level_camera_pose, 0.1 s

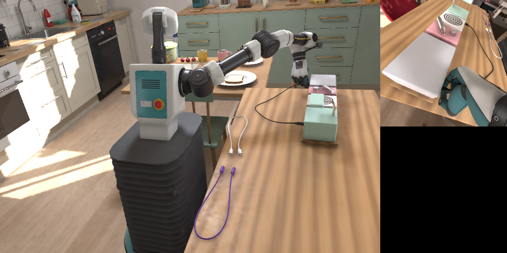R 534 642 1510, 32 94 8, -38 20 -90, 0, tips 16 36 105, 18 57 108, 7 45 63, -10 43 56, -22 42 51. Base. Camera 1468, -5 47 88, 100 10 0
R633661628532594508462520410000t500500500i500500500m500500500r500500500l500500500 B500500500

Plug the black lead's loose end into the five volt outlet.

R633660628532594508463520410000t503519489i505479482
